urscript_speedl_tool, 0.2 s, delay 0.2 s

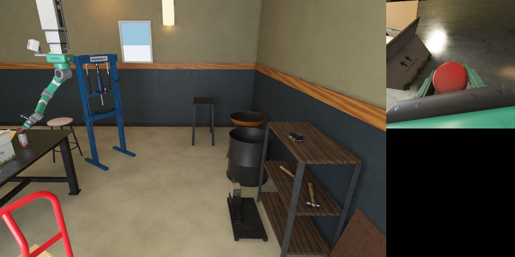R -1672 803 2010, -71 60 -38, -47 0 88, 63. Base. Camera 954, 0 36 93, 100 0 0

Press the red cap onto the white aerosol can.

speedl(in_tool([-0.016, 0.000, 0.012, 0.00, 0.00, 0.00]), a=5)
rq_move(128)
set_base([0.000, 0.000, 0.00])
